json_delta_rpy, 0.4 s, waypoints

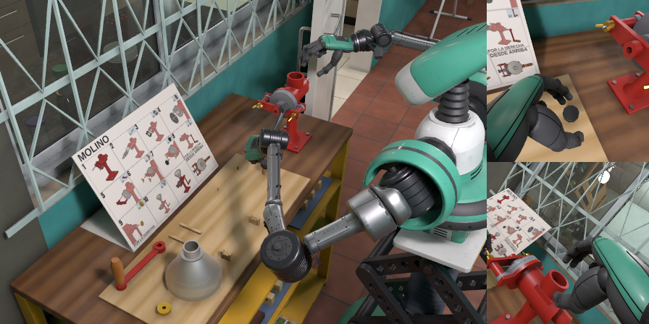R 516 -178 284, 46 39 -80, 61 52 60, 50, tips 15 15 124, 24 79 125, 6 80 125, -10 40 66, -21 39 59. L 505 59 98, -7 -59 -80, -99 -7 14, 55, tips 15 -12 125, 23 -82 126, 7 -82 125, -10 -40 66, -22 -39 60. Base. Camera -166 1081 1024, 47 -63 -62, -80 -60 0

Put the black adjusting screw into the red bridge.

{"right": {"position": {"x": 0.1, "y": -0.1, "z": 0.1}, "thumb": {"thumb_x": 0.1, "thumb_y": -0.3, "thumb_z": 0.0}, "index": {"index_x": 0.0, "index_y": 0.2, "index_z": 0.0}, "middle": {"middle_x": 0.0, "middle_y": 0.2, "middle_z": 0.0}, "ring": {"ring_x": 0.0, "ring_y": 0.1, "ring_z": 0.2}, "little": {"little_x": 0.2, "little_y": 0.0, "little_z": -0.2}}, "left": {"position": {"x": 9.4, "y": -0.4, "z": -0.9}, "rotation": {"roll": 16.8, "pitch": -3.7, "yaw": -7.0}, "thumb": {"thumb_x": -0.1, "thumb_y": 0.0, "thumb_z": 0.0}, "index": {"index_x": 0.0, "index_y": -0.2, "index_z": 0.0}, "middle": {"middle_x": 0.0, "middle_y": -0.2, "middle_z": 0.0}, "ring": {"ring_x": 0.0, "ring_y": 0.0, "ring_z": -0.2}, "little": {"little_x": 0.4, "little_y": 0.4, "little_z": -0.3}}}
